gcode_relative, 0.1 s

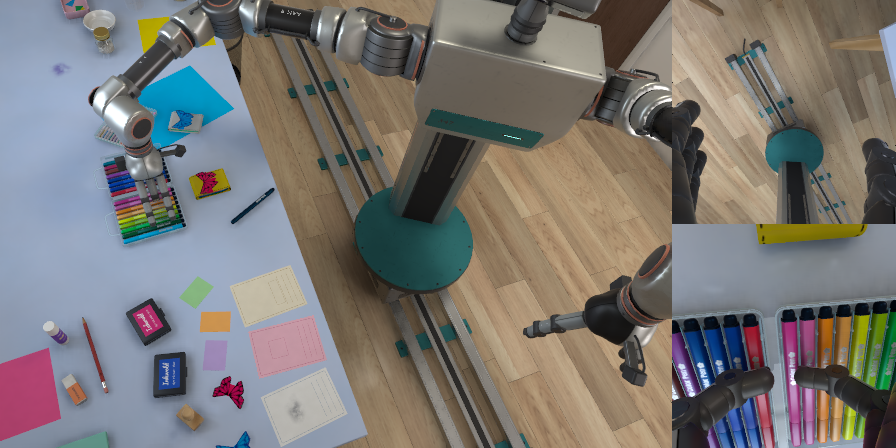R 357 -736 14, 7 5 -100, 82 57 8, 14, tips 0 -17 130, 23 100 132, 0 15 131, -23 102 129. L 661 130 368, 0 0 -100, 0 -100 0, 126, tips 0 76 145, 23 -74 147, 0 -74 147, -23 -74 147. Base. Camera 1003 -279 1115, -52 0 -86, -19 98 11

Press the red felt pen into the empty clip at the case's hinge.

T1 G91 G1 X-0.1 Y-0.1 Z5.7 A0.0 B0.0 C0.0 S17.8
T1 M100 (middle) 0.0 -0.2 -1.2
